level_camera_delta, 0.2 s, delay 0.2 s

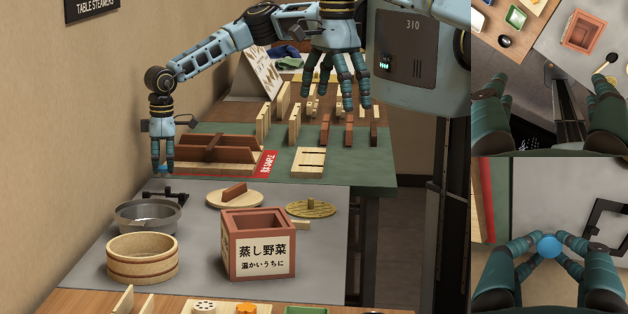R -186 566 1908, 0 100 0, 6 0 -100, 16, tips 19 -16 130, 19 16 130, -19 16 130, -19 -16 130. L 169 270 1331, 0 100 0, -46 0 89, 112, tips 19 66 131, 19 -66 131, -19 -66 131, -19 66 131. Base. Camera 1471, 0 27 96, 100 1 0

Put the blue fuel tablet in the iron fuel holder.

R573467410500449499485t500506498i500490496m500490497r500510496 L501500500500500500500 B500500500
